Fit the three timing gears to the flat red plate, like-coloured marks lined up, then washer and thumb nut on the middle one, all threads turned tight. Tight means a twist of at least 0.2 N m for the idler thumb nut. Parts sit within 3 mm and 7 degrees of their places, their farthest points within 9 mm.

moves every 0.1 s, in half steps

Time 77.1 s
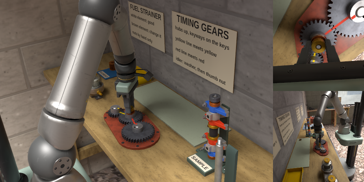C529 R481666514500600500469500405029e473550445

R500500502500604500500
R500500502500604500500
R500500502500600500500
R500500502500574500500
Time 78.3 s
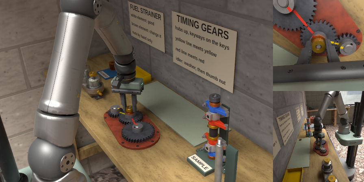C529 R481666514500600500407500536029e461548449

R500500502500560500500
R500500502500558500500
R500500502500556500500
R500500502500556500500
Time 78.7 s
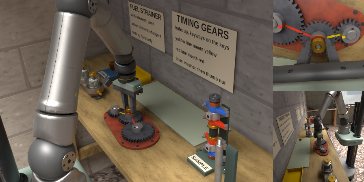C529 R480666514500600500432500573029e459548450

R500500502500556500500
R500500500500556500500
R500500500500554500500
R500500500500484500500
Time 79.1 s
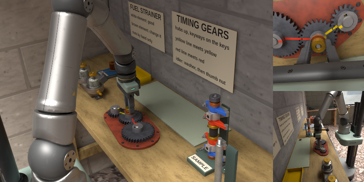C529 R481666514500600500467500594029e456548451

hold
hold
hold
hold
R500500500500506500500
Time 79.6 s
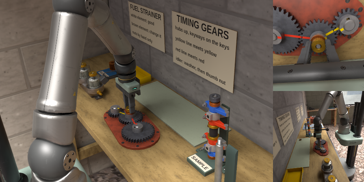C529 R481666514500600500452500588028e457548451

R500500500500516500500
R500500500500526500500
R500500500500534500500
R500500500500536500500
